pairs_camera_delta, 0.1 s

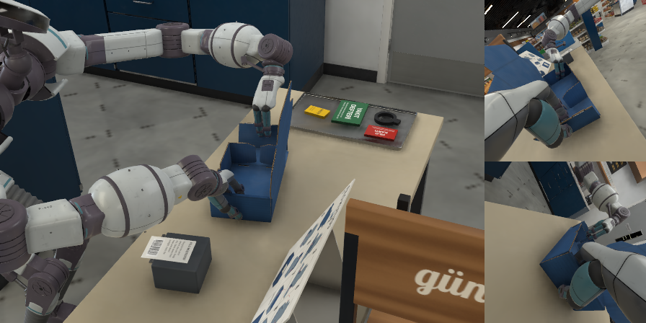R -10 131 1666, 49 71 50, 10 -62 78, 2, tips 24 46 151, 34 69 154, 6 69 153. L 64 -92 1914, 2 88 47, 17 -47 87, 0, tips 21 -44 151, 28 -61 153, 5 -62 154. Base. Camera 1084, -4 -82 -57

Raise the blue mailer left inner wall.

R: position x=+2 y=+15 z=+9 rotation rx=-0.7 ry=-0.8 rz=+0.2 grip=-2 thumb thumb_x=+2 thumb_y=+31 thumb_z=-14 index index_x=-5 index_y=-23 index_z=-11 middle middle_x=+0 middle_y=-10 middle_z=-5 | L: position x=+1 y=-13 z=-15 rotation rx=+0.5 ry=-0.4 rz=-0.3 thumb thumb_x=+4 thumb_y=-32 thumb_z=-14 index index_x=+1 index_y=+21 index_z=-11 middle middle_x=+1 middle_y=+11 middle_z=-7 | base forward=+0 left=+0 turn_left=+0.0
